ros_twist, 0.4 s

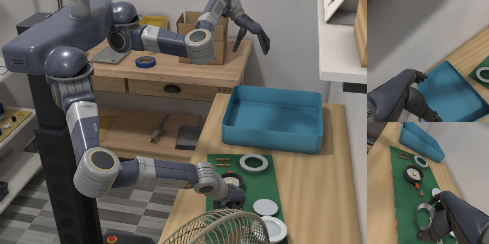R 519 -180 880, 0 -1 -100, 56 83 0, 46, tips 15 5 125, 15 88 126, 6 44 65, -10 41 58, -21 40 52. L 512 399 1182, 0 0 -100, -100 0 0, 96, tips 15 12 123, 21 -106 124, 4 -106 125, -13 -107 122, -28 -104 102. Base. Camera 650 -1193 1839, -21 82 -52, 97 23 -2

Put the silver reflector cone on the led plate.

right_twist: {linear: {x: -0.012, y: 0.142, z: 0.028}, angular: {x: 0.00, y: 0.00, z: -0.63}}
right_gripper: {position: 0.031}
right_thumb: {thumb_x: 0.000, thumb_y: 0.000, thumb_z: 0.000}
right_index: {index_x: 0.000, index_y: 0.000, index_z: 0.000}
right_middle: {middle_x: 0.000, middle_y: 0.003, middle_z: -0.004}
right_ring: {ring_x: -0.001, ring_y: 0.002, ring_z: -0.002}
right_little: {little_x: 0.000, little_y: 0.000, little_z: 0.000}
left_twist: {linear: {x: 0.000, y: 0.001, z: 0.000}, angular: {x: 0.00, y: 0.00, z: 0.00}}
left_gripper: {position: 0.096}
left_thumb: {thumb_x: 0.000, thumb_y: 0.000, thumb_z: 0.000}
left_index: {index_x: 0.000, index_y: 0.000, index_z: 0.000}
left_middle: {middle_x: 0.000, middle_y: 0.000, middle_z: 0.000}
left_ring: {ring_x: 0.000, ring_y: 0.000, ring_z: 0.000}
left_little: {little_x: 0.000, little_y: 0.000, little_z: 0.000}
cmd_vel: {linear: {x: 0.000, y: 0.000}, angular: {z: 0.000}}
